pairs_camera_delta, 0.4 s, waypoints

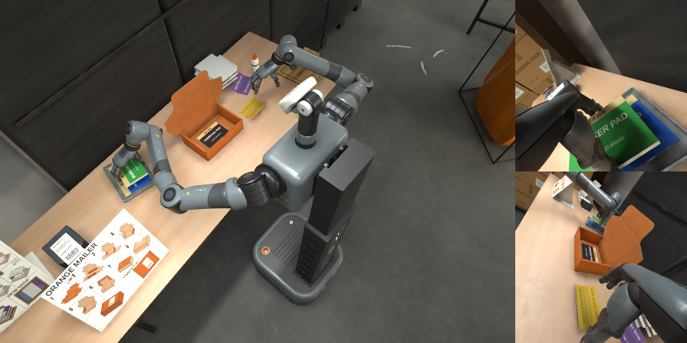R 41 -393 1612, 4 52 85, -97 24 -10, 94, tips 16 -9 123, 29 102 125, 6 102 124, -18 102 121. L -563 -18 1509, 2 52 86, 79 -53 30, 96, tips 16 14 122, 29 -104 124, 6 -104 125, -18 -104 121. Base. Camera 2237, -4 -51 -86

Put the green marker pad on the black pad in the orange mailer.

R: position x=+0 y=+0 z=-1 rotation rx=+0.1 ry=+0.0 rz=+0.0 grip=+1 thumb thumb_x=+0 thumb_y=+0 thumb_z=+1 index index_x=+0 index_y=+0 index_z=+0 middle middle_x=+0 middle_y=+0 middle_z=+0 ring ring_x=+0 ring_y=+0 ring_z=+0 | L: position x=+66 y=-7 z=-27 rotation rx=+0.8 ry=+9.1 rz=+13.9 grip=-10 thumb thumb_x=+3 thumb_y=-34 thumb_z=+5 index index_x=-1 index_y=+16 index_z=+4 middle middle_x=+0 middle_y=+6 middle_z=+0 ring ring_x=+0 ring_y=+5 ring_z=+1 | base forward=+0 left=+0 turn_left=+0.0
